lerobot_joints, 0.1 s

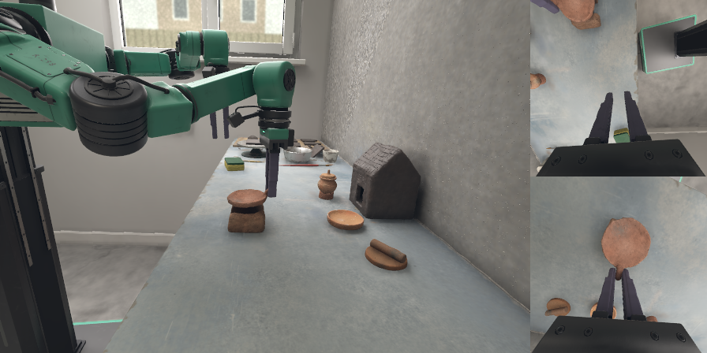R joints 61 27 -57 85 62 -105 40, 534 -143 82, 0 0 -100, -12 99 0, 11. L joints 94 41 -85 121 94 -93 163, 422 69 171, 5 -4 -100, -99 12 -5, 21. Torso joints 729. Camera 441 -699 284, 13 95 -29, 99 -13 3
{"right_j1.pos": 60.8, "right_j2.pos": 26.9, "right_j3.pos": -56.6, "right_j4.pos": 85.5, "right_j5.pos": 61.6, "right_j6.pos": -105.1, "right_j7.pos": 40.1, "right_grip.pos": 14, "left_j1.pos": 94.4, "left_j2.pos": 41.1, "left_j3.pos": -84.8, "left_j4.pos": 121.0, "left_j5.pos": 94.5, "left_j6.pos": -92.6, "left_j7.pos": 163.3, "left_grip.pos": 26, "t1.pos": 728.6}

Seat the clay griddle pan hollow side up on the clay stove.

{"right_j1.pos": 60.6, "right_j2.pos": 26.5, "right_j3.pos": -56.8, "right_j4.pos": 84.9, "right_j5.pos": 61.3, "right_j6.pos": -104.6, "right_j7.pos": 40.0, "right_grip.pos": 1, "left_j1.pos": 94.4, "left_j2.pos": 41.2, "left_j3.pos": -84.8, "left_j4.pos": 121.0, "left_j5.pos": 94.5, "left_j6.pos": -92.6, "left_j7.pos": 163.3, "left_grip.pos": 26, "t1.pos": 728.7}
